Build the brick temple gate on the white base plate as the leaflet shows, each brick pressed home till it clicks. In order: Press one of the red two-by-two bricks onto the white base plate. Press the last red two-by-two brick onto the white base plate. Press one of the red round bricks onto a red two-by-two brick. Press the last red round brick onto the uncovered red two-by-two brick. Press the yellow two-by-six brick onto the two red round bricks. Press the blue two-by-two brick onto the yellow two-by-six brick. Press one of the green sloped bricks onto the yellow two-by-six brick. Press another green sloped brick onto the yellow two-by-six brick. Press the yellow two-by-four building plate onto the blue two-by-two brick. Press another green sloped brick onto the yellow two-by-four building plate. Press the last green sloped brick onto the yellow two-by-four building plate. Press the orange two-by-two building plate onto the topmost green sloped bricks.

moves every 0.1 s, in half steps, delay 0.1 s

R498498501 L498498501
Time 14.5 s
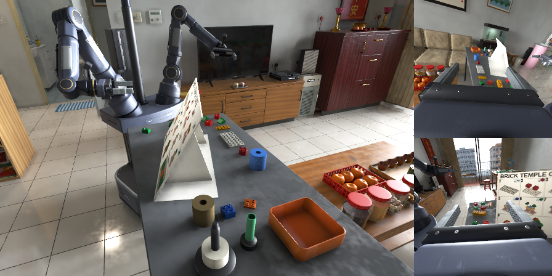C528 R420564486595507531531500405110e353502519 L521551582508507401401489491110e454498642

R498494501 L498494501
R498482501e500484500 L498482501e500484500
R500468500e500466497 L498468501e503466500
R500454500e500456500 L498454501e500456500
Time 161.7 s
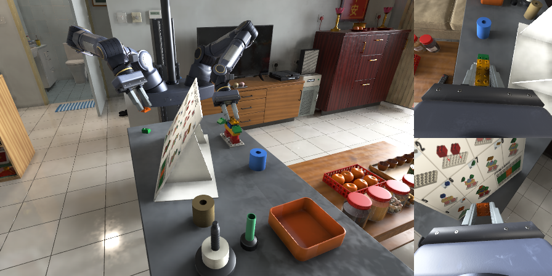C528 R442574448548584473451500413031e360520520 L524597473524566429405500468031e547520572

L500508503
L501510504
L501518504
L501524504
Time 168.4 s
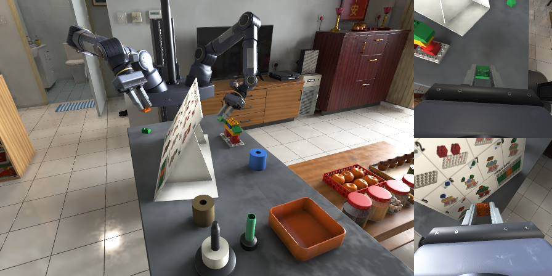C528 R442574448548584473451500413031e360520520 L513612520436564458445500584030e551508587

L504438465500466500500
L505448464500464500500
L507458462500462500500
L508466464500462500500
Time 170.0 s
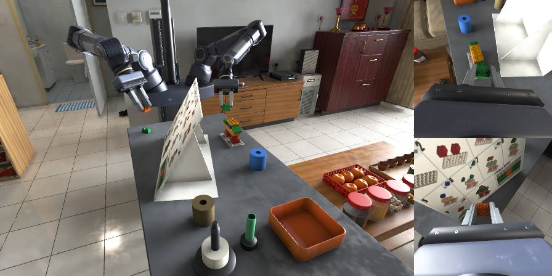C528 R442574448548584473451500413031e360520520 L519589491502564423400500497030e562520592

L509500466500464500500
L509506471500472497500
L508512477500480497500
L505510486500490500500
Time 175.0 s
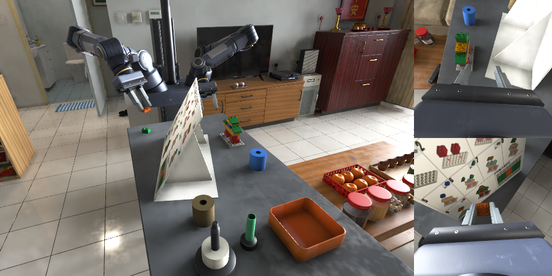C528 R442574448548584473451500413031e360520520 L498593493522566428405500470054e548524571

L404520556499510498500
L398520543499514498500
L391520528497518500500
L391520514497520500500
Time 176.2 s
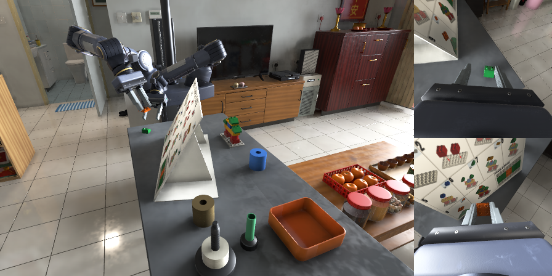C528 R442574448548584473451500413031e360520520 L428607499489560420401501515054e507538545

L480516490
hold
L501498502
hold
hold
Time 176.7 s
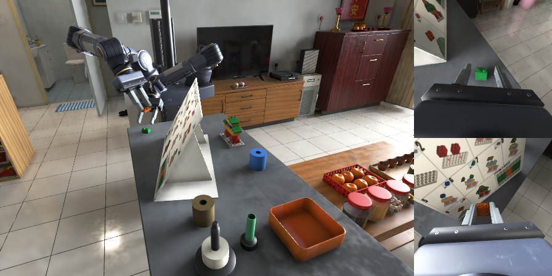C528 R442574448548584473451500413031e360520520 L423610497485559420402500518054e503542544

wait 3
L502516496
L502534489
L502540489
L501532494
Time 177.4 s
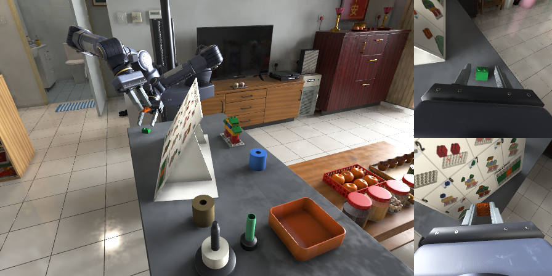C528 R442574448548584473451500413031e360520520 L424614495485559420402500518054e502545544

L502516499
L500504500
hold
L500498503500500500460
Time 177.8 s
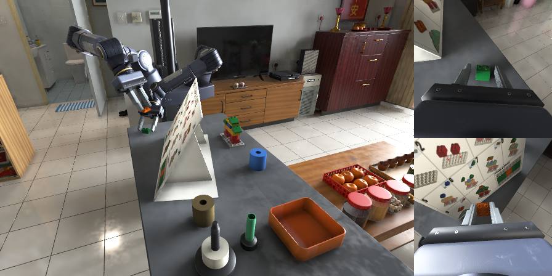C528 R442574448548584473451500413031e360520520 L424619494485559420402500518054e502548543

L500498503500500500460
L501498502500500500460
L501498502500500500460
L501498502500500500464
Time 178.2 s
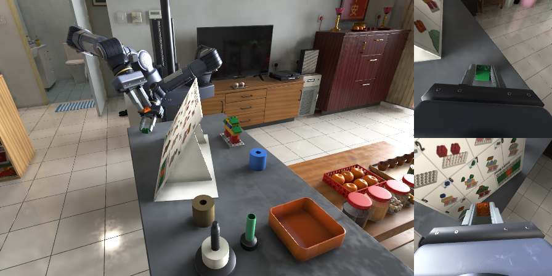C528 R442574448548584473451500413031e360520520 L424619494485559421402500518031e501548543

hold
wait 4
L504472502
L512448503500498500500
L544444502500492500500
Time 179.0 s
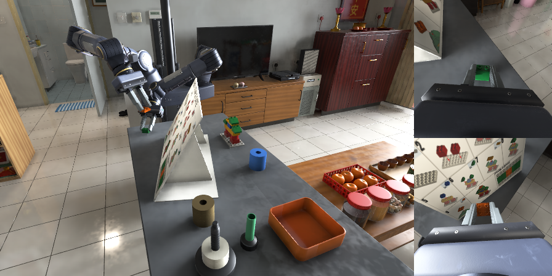C528 R442574448548584473451500413031e360520520 L424617494485559420402500518031e502546543

L576454499500488500500
L596464496500486500500
L606472496500482500500
L606476499499482498500
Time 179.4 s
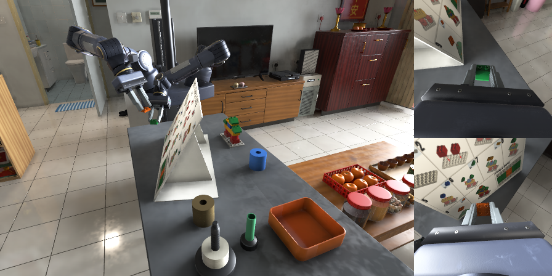C528 R442574448548584473451500413031e360520520 L438606493491559420401500510031e513538547

L606474499499484498500
L608474498500484500500
L605474497500484500500
L604474500500482500500
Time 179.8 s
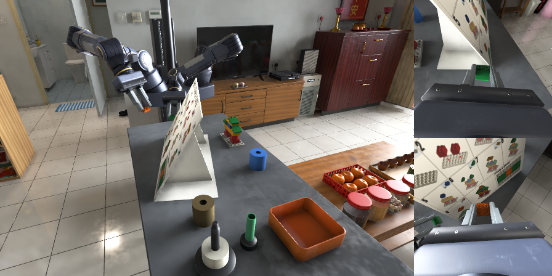C528 R442574448548584473451500413031e360520520 L458602493500559419400500500031e529532554

L603474498500482500500e562478546
L606476499500484500500
L606476499500484500500
L603474498500484500500
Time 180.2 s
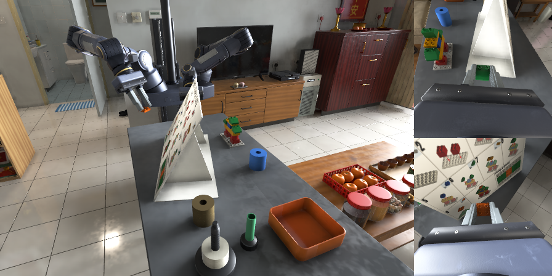C528 R442574448548584473451500413031e360520520 L481596492511559420401500487031e542526565

L606474499499484498500
L602478497499484498500
L595484494500484500500
L576498491500488500500
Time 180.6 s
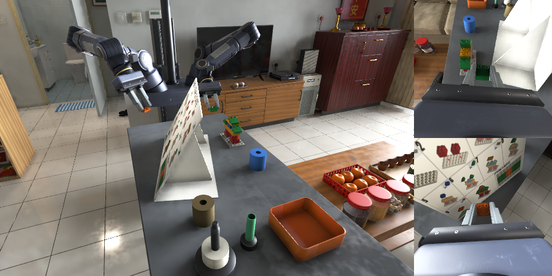C528 R442574448548584473451500413031e360520520 L507591491521559422404500474031e551520576

L549508489500494500500
L524508492
hold
hold
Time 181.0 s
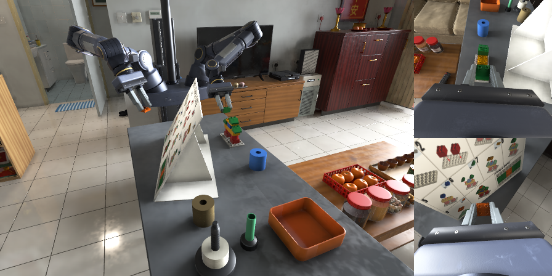C528 R442574448548584473451500413031e360520520 L519592488526559423405500468031e555520580

hold
hold
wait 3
L509500478
L517500455
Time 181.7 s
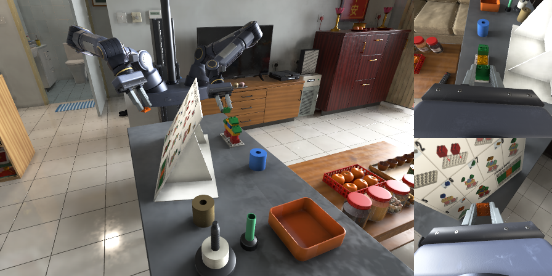C528 R442574448548584473451500413031e360520520 L519592489526559423405500468031e555520580

L519502451e496520481
L518502457500498500500e497522482
L513506471e497518485
L507512482
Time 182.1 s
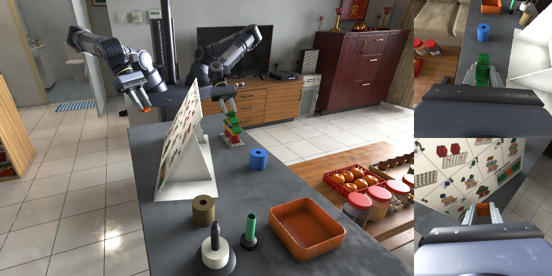C528 R442574448548584473451500413031e360520520 L523593478527559424406500467031e553524577

L502508493
hold
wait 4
L502498503
hold
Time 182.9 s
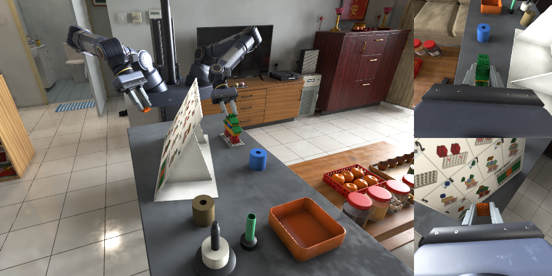C528 R442574448548584473451500413031e360520520 L523594476527559424406500467031e553526575

hold
hold
L500502500
L502504499
L500504500
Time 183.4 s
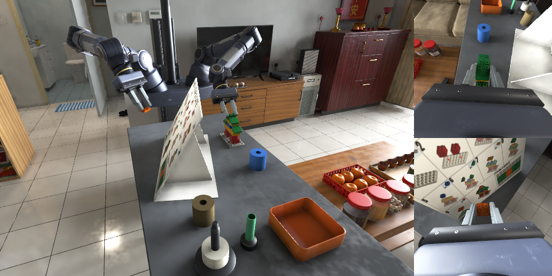C528 R442574448548584473451500413031e360520520 L523595476527559424406500467031e553526575

L501504502
L500508503
L501514502
L501518502
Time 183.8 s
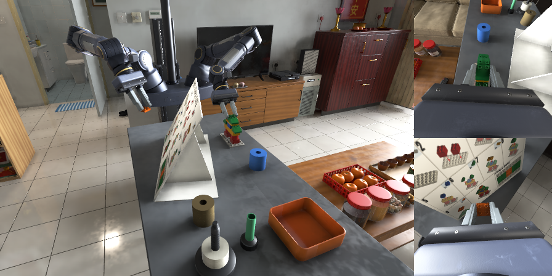C528 R442574448548584473451500413031e360520520 L523595476527559424406500467031e553527575

L501524502
hold
hold
L501512502
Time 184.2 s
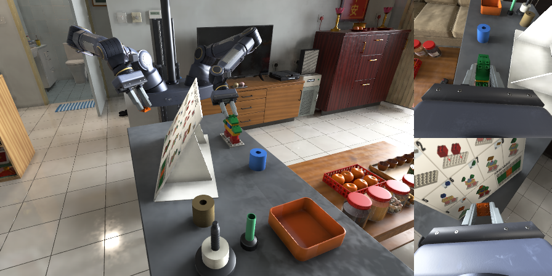C528 R442574448548584473451500413031e360520520 L523595476527558423406500467031e553527575

L500502503
L500498503
L500494503
hold
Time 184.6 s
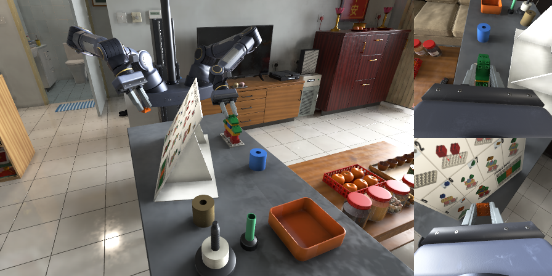C528 R442575448548584473451500413031e360520520 L523595476527559424406500467031e553527575

L500498503
L500504503
L501506502
L501508502
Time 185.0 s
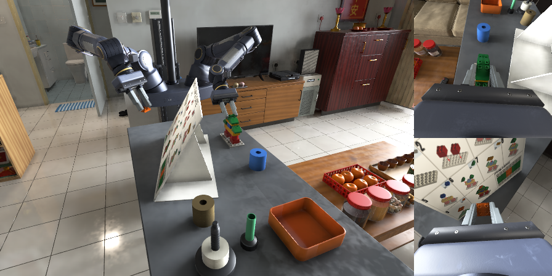C528 R442574448548584473451500413031e360520520 L523595476527559424406500467031e553526575

L502510503
L502516503
L501520502
L501518502
